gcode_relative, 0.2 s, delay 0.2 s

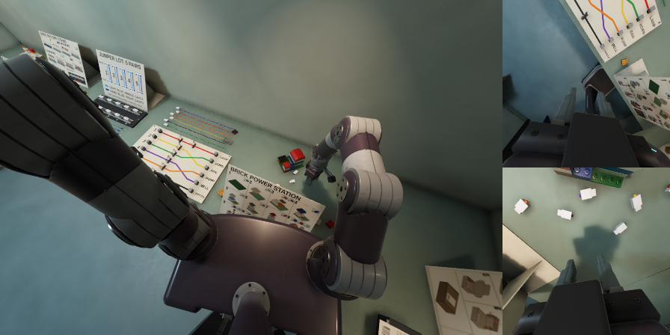R 460 -202 107, -7 -10 -99, 79 -61 1, 42. L 193 424 400, 0 0 -100, 50 -87 0, 38. Base. Head 12 60. Camera 7 15 926, 49 10 -87, 21 -98 0

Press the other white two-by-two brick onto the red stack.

T1 G91 G1 X-24.1 Y-20.6 Z-3.2 A-0.8 B1.5 C-14.9 S42.4
T2 G91 G1 X0.0 Y-0.3 Z0.1
